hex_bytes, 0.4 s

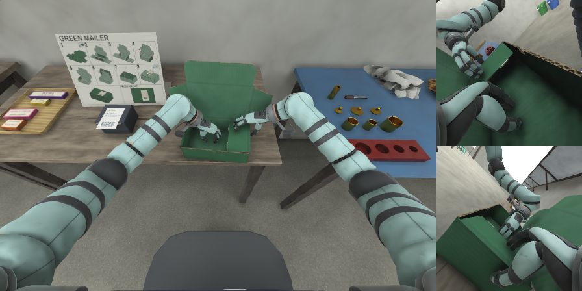R 102 487 392, -27 96 5, -95 -28 16, 55, tips 13 5 105, 18 73 105, 3 73 105. L -32 544 391, 0 100 0, -100 0 0, 22, tips 13 -22 105, 18 -57 106, 4 -56 105. Base. Head 0 48. Camera 1340, 0 83 56, 100 0 0

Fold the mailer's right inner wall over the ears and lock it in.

7FD8018378C77EE7FC520800800800800800800800800800800800800800800800C127F47EB804800800800800800800800800800800800
